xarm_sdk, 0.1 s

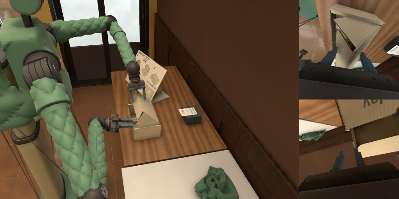R 462 -228 968, 96 -26 -13, 27 96 7, 30. L 575 -52 997, 3 -39 -92, 98 -15 10, 71. Base. Camera 199 -1155 1895, 30 73 -61, 93 -37 1
right.set_servo_cartesian([461.9, -228.0, 968.4, 149.9, 81.6, 134.7])
right.set_gripper_position(234)
left.set_servo_cartesian([574.8, -52.4, 996.9, 173.9, 22.2, 78.9])
left.set_gripper_position(551)
base.move(0.0, 0.0, 0.0)

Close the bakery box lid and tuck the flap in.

right.set_servo_cartesian([451.7, -271.9, 972.1, 149.6, 81.7, 134.3])
left.set_servo_cartesian([563.8, -51.4, 979.6, 165.5, 21.4, 75.7])
left.set_gripper_position(547)
base.move(0.0, 0.1, 0.0)
